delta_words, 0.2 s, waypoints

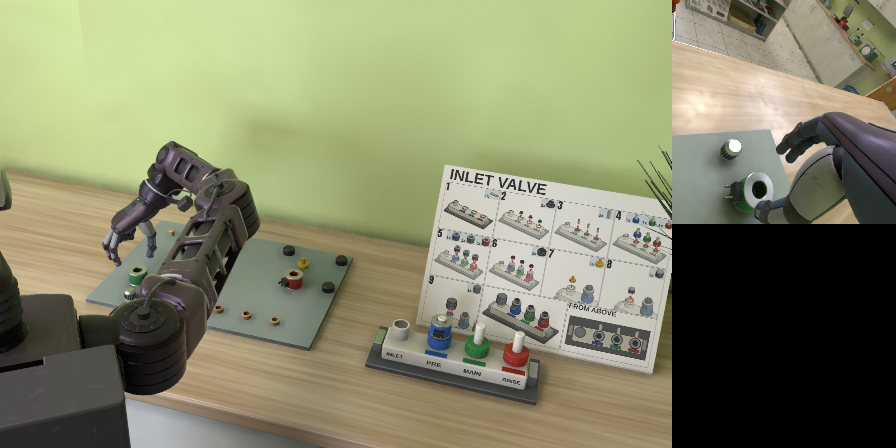R -346 805 1214, 0 100 0, -91 0 -42, 48, tips 12 9 104, 20 70 105, 5 69 106, -8 33 55, -18 33 50. Base. Camera 877, 2 51 86, 100 -5 0

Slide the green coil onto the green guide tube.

R right 2 down 6 away 2t500500500i500501500m500500500l500500500 B500500500
